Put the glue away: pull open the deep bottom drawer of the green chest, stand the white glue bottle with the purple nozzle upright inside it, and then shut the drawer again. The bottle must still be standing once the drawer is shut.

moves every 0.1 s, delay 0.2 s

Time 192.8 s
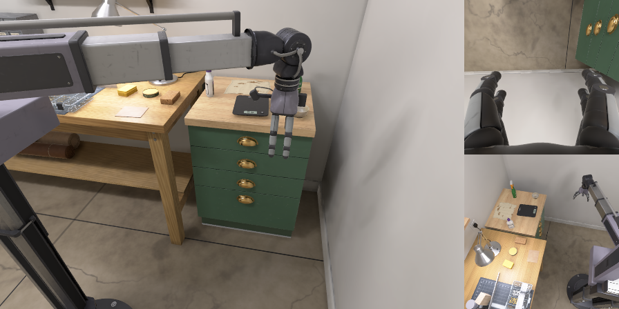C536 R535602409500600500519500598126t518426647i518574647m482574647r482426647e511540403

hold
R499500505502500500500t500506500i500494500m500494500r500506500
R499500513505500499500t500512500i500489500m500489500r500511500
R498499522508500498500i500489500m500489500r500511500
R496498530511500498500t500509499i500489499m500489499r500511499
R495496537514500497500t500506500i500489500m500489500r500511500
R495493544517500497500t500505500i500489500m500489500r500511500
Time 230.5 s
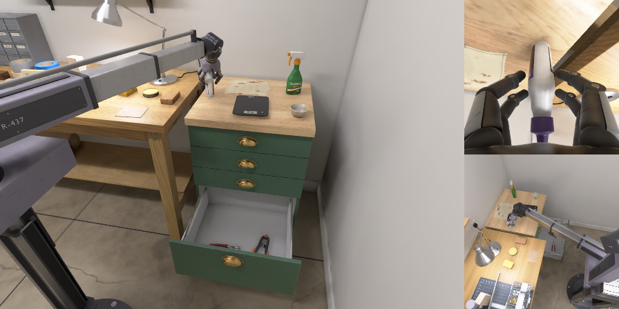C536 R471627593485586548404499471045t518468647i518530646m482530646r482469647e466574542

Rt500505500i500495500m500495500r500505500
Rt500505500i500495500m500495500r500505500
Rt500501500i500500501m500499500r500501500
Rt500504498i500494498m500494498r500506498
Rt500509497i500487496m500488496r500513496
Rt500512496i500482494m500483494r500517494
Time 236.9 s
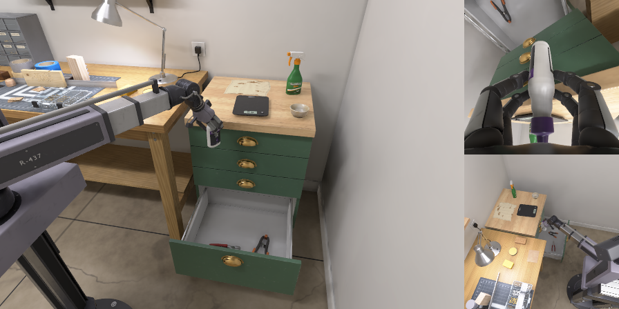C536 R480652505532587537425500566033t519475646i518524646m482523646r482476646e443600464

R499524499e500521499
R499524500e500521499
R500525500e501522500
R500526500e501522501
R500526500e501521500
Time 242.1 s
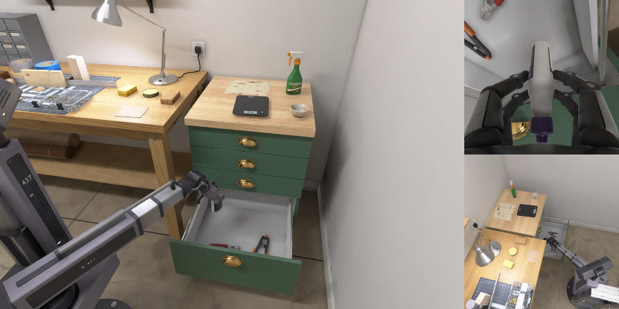C536 R480760506532587537425500566033t519475646i518524646m482523646r482475646e443706464

R500525500e500521500
R500525500e500521500
R500525500e500522499
R500526500e500522500
R500526500e500522500
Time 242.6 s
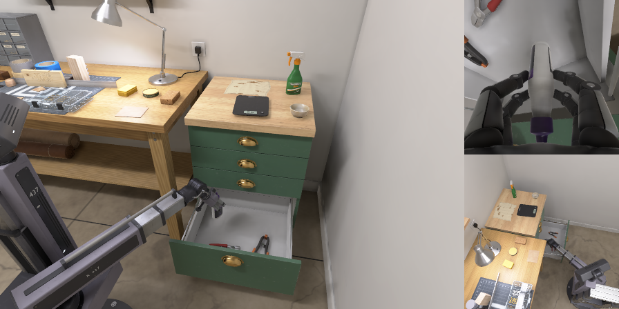C536 R480772505532587537425500566033t519475646i518524646m482523646r482475646e443719464

R499525500e500522500
R499526500e500522499
R500525500e500522500
R500525500e501521499
R500524500e500521499
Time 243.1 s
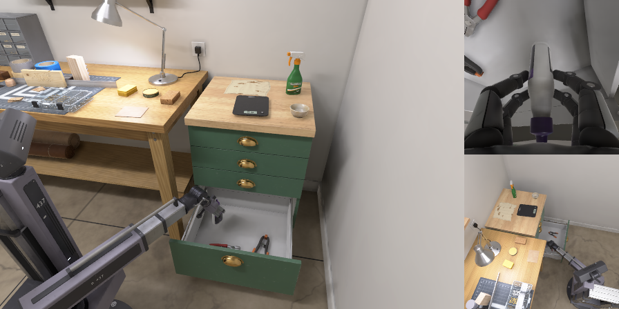C536 R480785505532587537425500566033t519475646i518524646m482523646r482475646e443731464

R500522500e499522498
R500519500e498522496
R500514500e499516497
R500508500e499510498
R500504500e500505499
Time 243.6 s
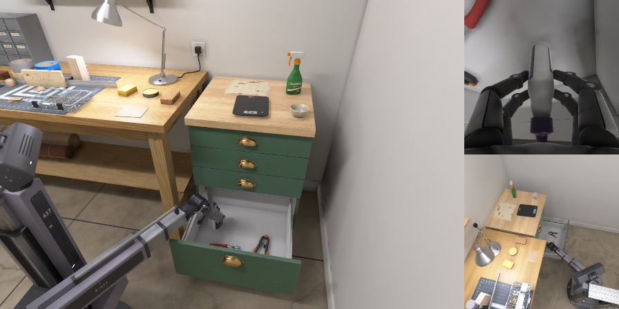C536 R480796506533586538425500566033t519475646i518524646m482523646r482475646e443742464

Re500502499
Rm501486496r501516495
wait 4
R500501500
R500503500
R499504499
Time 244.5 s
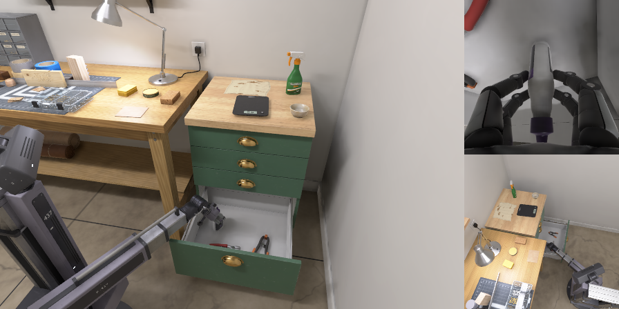C536 R480797506533586538425500566033t519475646i518524646m482523646r482476646e443744464

R499504499
R500504500
R500504500
R500499500e499499499
hold
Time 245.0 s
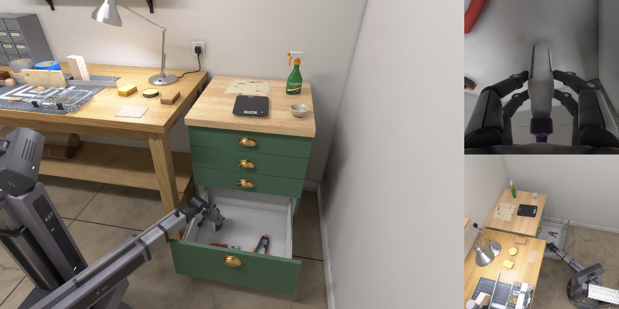C536 R480799505534586538425500566032t518475646i518524646m482523646r482476646e443746463

R500499500
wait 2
R499500499t500507499i500489497m500490498r500511497
Rt500502499i500497499m500497499r500503499
Rt500499500i500501500m500501500r500499500
Rt500499500i500501500m500501500r500499500
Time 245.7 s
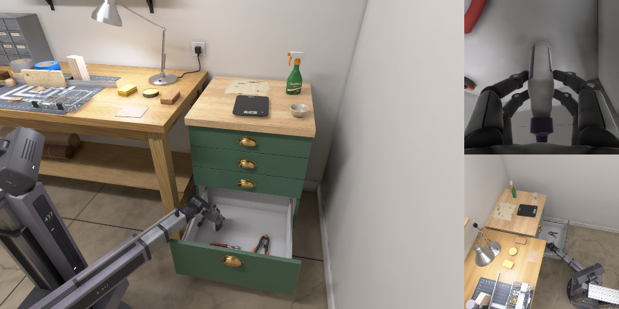C536 R480798505533586538425500566033t519475646i518524646m482523646r482475646e443745463

Rt500498500i500501500m500502500r500499500
Rt500498500i500502500m500502500r500498500
Rt500494500i500507500m500508500r500493500
Rt500491500i500511500m500511500r500489500
Rr500491500
hold
